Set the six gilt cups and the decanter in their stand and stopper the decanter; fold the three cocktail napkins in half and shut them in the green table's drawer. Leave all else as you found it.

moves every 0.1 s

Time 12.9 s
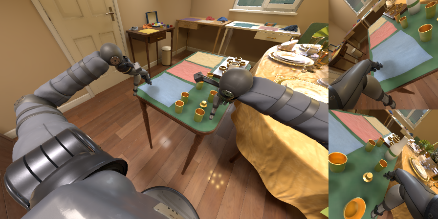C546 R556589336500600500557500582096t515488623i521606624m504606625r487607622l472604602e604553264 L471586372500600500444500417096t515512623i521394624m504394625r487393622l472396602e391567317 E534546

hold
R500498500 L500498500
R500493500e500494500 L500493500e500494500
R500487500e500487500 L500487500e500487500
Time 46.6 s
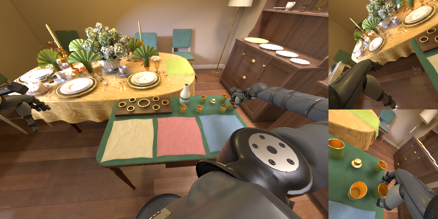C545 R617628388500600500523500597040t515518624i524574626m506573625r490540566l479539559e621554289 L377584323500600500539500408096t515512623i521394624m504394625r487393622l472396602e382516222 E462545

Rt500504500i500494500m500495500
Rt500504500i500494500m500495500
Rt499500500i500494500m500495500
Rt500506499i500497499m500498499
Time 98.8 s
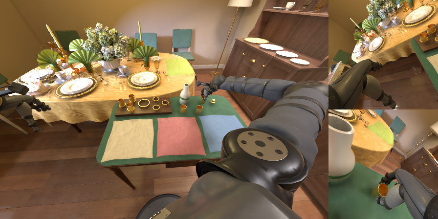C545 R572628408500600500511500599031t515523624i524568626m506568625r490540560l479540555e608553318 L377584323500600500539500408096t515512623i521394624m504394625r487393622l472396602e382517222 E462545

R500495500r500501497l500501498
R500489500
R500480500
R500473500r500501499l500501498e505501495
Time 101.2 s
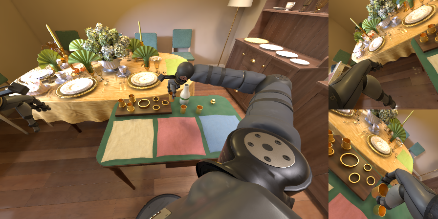C545 R509602386501600499473501596031t515523624i524568625m506568625r490542556l478541551e592556334 L377584323500600500539500408096t515512623i521394624m504394625r487393622l472396602e382517222 E462545

R465499530501496501500
R466499530501495500500
R467501529501495500500
R469501527501496500500
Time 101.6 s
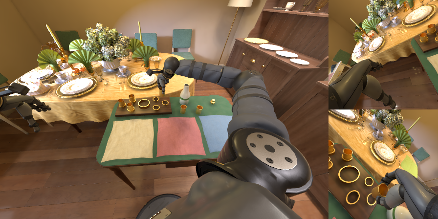C545 R494603399500600499466501594031t515523624i524568625m506568625r490542556l478541551e577557344 L377584323500600500539500408096t515512623i521394624m504394625r487393622l472396602e382517222 E462545

R475504523500496500500
R481507518501497501500
R487512512501498501500
R492517507
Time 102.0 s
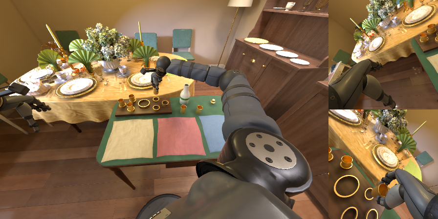C545 R485606408500600499462501592031t515523624i524568625m506568625r490542556l478541551e566559348 L377584323500600500539500408096t515512623i521394624m504394625r487393622l472396602e382517222 E462545

R497520503
R500520500
R500517499
R500513499
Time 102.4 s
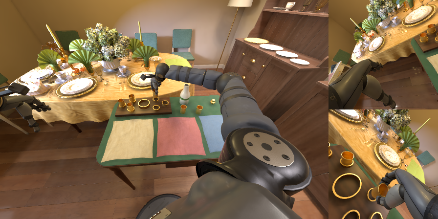C545 R484615408500600500461500592031t515523624i524568625m506568625r490542556l478541551e565562348 L377584323500600500539500408096t515512623i521394624m504394625r487393622l472396602e382517222 E462545

R500506500
hold
hold
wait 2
R501503499
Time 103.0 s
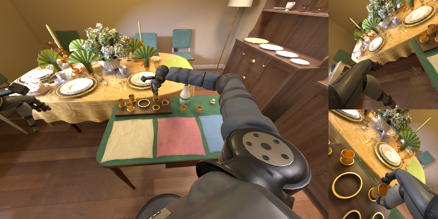C545 R484616408500600500461500592031t515523624i524568625m506568625r490542556l478541551e565563348 L377584323500600500539500408096t515512623i521394624m504394625r487393622l472396602e382517222 E462545

R502506499
R502507499
R501506499t503518496r500501499
R500507500
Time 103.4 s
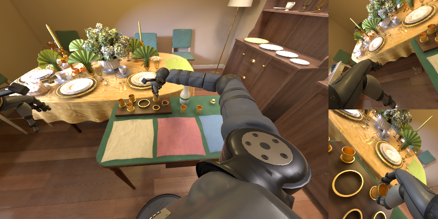C545 R484620408500600500461500592031t516522624i524568625m506568625r490543556l478541551e565564348 L377584323500600500539500408096t515512623i521394624m504394625r487393622l472396602e381517222 E462545

R500507500
R500507500
R500506500
R500503499
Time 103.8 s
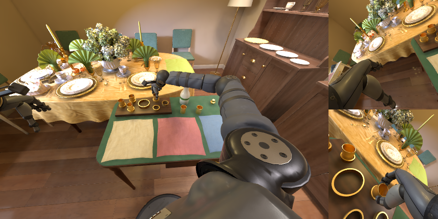C545 R484623408500600500461500592031t517522624i524568625m506567625r490543556l478541551e565565348 L377584323500600500539500408096t515512623i521394624m504394625r487393622l472396602e382517222 E462545

hold
hold
R500500500t500519496i499491498
hold
hold
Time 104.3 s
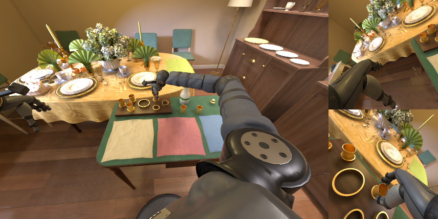C545 R484622408500600500461500592031t517523625i524568626m506568625r490543556l478541551e565565348 L377584323500600500539500408096t515512623i521394624m504394625r487393622l472396602e382517222 E462545

Rt500509498i499495499m500496499
Rt501500500i499500500m500499500
Rt500498500i500501500m500501500
Rt500498500i500503500m500503500
Rt500497500i500504500m500504500
Rt500493500i500508500m500509500r500499502l500499501
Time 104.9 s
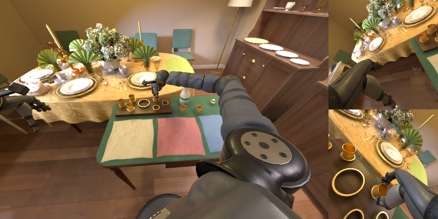C545 R484623408500600500461500592037t517519625i524571626m506571625r490543556l478541551e565565348 L377584323500600500539500408096t515512623i521394624m504394625r487393622l472396602e382517222 E462545

R500500500t499493500i500509500m500510500r500497503l501498505
Rm500507500r500498506l500499504
Rt499499500r500499504l500499503
Rl501499504
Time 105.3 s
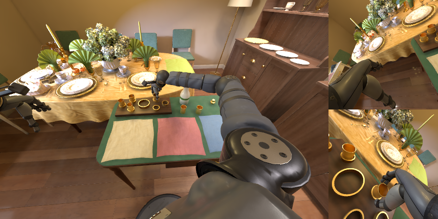C545 R484623408500600500461500592052t516513625i524580626m506580625r490540561l478540555e565565348 L377584323500600500539500408096t515512623i521394624m504394625r487393622l472396602e382517222 E462545

Rr500500502l501499504
Rr500500502l501500504
Rr500500502l500500502
Rr500500502
Rr500500502
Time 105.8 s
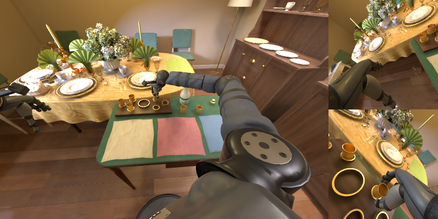C545 R484623408500600500461500592052t516513625i524580626m506580625r490540564l478539559e565565348 L377584323500600500539500408096t515512623i521394624m504394625r487393622l472396602e382517222 E462545

R500497500t499496500i500504500m500505500r500500502
R500492500
R500485500
R500478500m500501500e501489501
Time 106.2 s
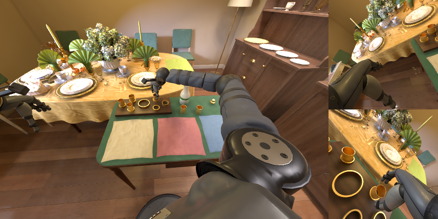C545 R484618408500600500461500592060t515510625i524584626m506585625r490540566l478539560e565564348 L377584323500600500539500408096t515512623i521394624m504394625r487393622l472396602e382517222 E462545

R502473498
R505471494
R513475488500502499500
R522482480500504500500
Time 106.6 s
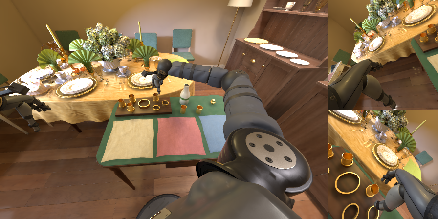C545 R488606404500600500463500593060t515510625i524584626m506585625r490540566l478539560e569559347 L377584323501600500539500408096t515512623i521394624m504394625r487393622l472396602e382517222 E462545

R529490474500506500500
R532495471500506500500
R533497469499506500500
R533498469499506500500
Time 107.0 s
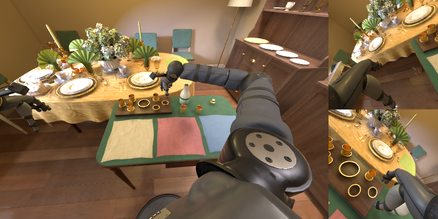C545 R502604391500600500472500596060t515510625i524584626m506585625r490540566l478539560e584557340 L377584323501600500539500408096t515512623i521394624m504394625r487393622l472396602e381517222 E462545

R534499469500505499500
R534499469500505499500
R536498473499506500500
R540499480499507500500
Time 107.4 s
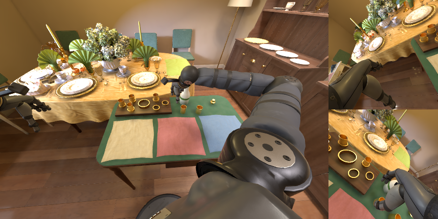C545 R518603379500600501481499598060t515510625i524584626m506585625r490540566l478539560e598555329 L377584323501600500539500408096t515512623i521394624m504394625r487393622l472396602e381517222 E462545

R542502489499507500500
R544504498499507500500
R545504504500507499500
R545504507500507499500e518497473
